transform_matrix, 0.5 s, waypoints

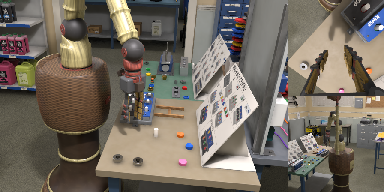R 442 -327 916, 0 1 -100, 54 84 1, 47. Base. Camera 736 -1305 1498, -22 87 -43, 97 26 2
matrix: -0.839 0.544 0.001 0.442 0.544 0.839 0.013 -0.327 0.006 0.011 -1.000 0.916; gripper: 0.047
base: 0.000 0.000 0.000

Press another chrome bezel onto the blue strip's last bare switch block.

matrix: -0.812 0.583 -0.001 0.437 0.583 0.812 -0.001 -0.500 0.000 -0.001 -1.000 0.898
